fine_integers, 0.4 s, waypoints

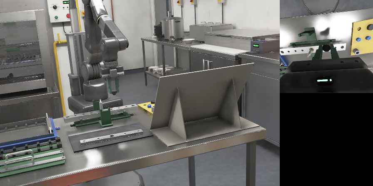R 427 -44 128, 0 1 -100, 19 98 1, 26. Base. Camera 1858 -686 524, -85 47 -26, 50 86 -8
42678,-4420,12827,-2979,-31263,-157,2588,0,0,0

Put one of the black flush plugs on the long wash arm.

42672,-18944,15669,-2976,-31271,-1,0,-3,-13,-1
